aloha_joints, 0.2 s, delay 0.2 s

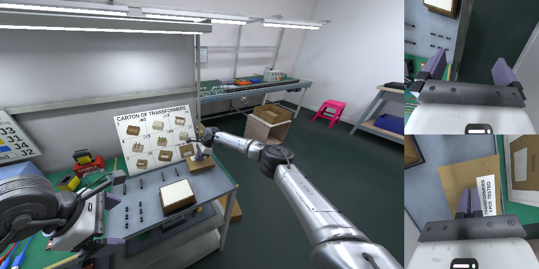R joints 80 50 -84 55 -70 72 -66, 656 -440 66, 18 40 -90, 91 -41 0, 3. L joints 90 24 -72 101 -79 85 -26, 485 -9 253, -4 -41 -91, -97 24 -6, 94. Torso joints 385. Base. Camera 225 -61 613, 61 -57 -55, -69 -73 0
[1.566, 0.412, -1.252, 1.757, -1.384, 1.476, -0.459, 1.00, 1.389, 0.877, -1.474, 0.954, -1.227, 1.264, -1.157, 0.03, 0.385, 0.000, 0.000, 0.000]

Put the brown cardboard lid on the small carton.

[1.573, 0.410, -1.248, 1.752, -1.377, 1.483, -0.459, 1.00, 1.515, 0.993, -1.613, 1.289, -1.373, 1.068, -0.484, 0.00, 0.380, 0.000, 0.000, 0.000]
